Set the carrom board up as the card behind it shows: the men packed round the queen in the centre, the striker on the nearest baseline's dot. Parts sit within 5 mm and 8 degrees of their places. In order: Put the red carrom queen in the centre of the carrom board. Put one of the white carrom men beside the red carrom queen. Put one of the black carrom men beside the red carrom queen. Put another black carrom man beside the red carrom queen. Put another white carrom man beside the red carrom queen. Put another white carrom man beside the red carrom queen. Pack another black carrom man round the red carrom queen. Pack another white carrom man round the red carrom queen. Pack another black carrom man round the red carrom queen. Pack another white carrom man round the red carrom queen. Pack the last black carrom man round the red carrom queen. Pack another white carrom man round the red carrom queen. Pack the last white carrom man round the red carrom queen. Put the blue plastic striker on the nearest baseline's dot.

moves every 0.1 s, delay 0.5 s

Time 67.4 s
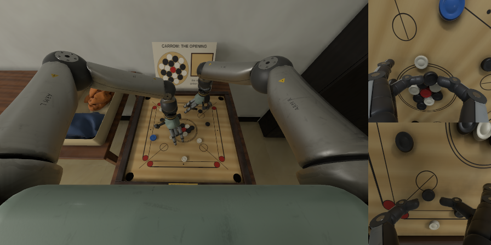C557 R529662382499600500400499492037t500471629i523602630m500526631r477603629e562554324 L487663340503600493458507590024t500523629i523422645m500482630r477422645e427550322 E500557

L501503499
L502507499
L503509499
L504508500t500495498m500505499
L504506500t500498499m500502499
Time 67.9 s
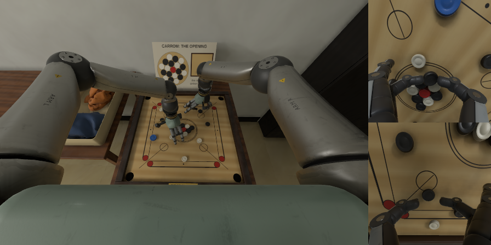C557 R529661382499600500400499492037t500471629i523602630m500526631r477603629e562554324 L487663341503600494458507591024t500523629i523422645m500482630r477422645e427550322 E500557

Lt500501500m500500499
L501502499m500499500
Lt500501500
L500500499501500500500t500502500m500499500
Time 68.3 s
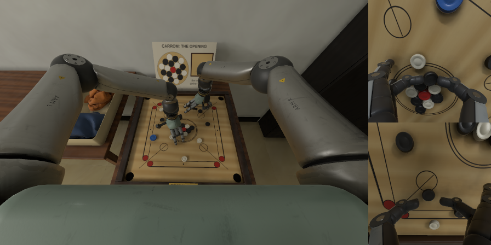C557 R529662382499600500400499492037t500471629i523602630m500526631r477603629e562554324 L488666341503600494458507591024t500523629i523422645m500482630r477422645e429553323 E500557

R500501499 L500499499t500504500i500499500m500496500r500499500
R500507499 L500494499t500505500i500492496m500494500r500495497
R501513499 L499487500t500503500i500483490m500494501r500488494
R501512498 L496481504501497500500i500483489r500485491
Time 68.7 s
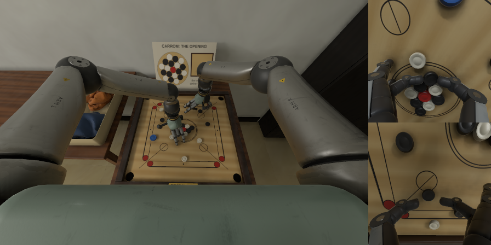C557 R529662383499600500400499492037t500471629i523602630m500526631r477603629e562554324 L489667341503600493458508591025t500524629i523421644m500481630r477420644e429554323 E500557

R500509498t500502500m500498500 L493478509501492500500i500486490r500487491
R499505499t500506500m500494500 L488483520501484501500i500492494r500489491
R500503498t500509500m500491500 L481489531501476501500i500495496r500492494
Rt500510500m500495500 L474494542501468501500
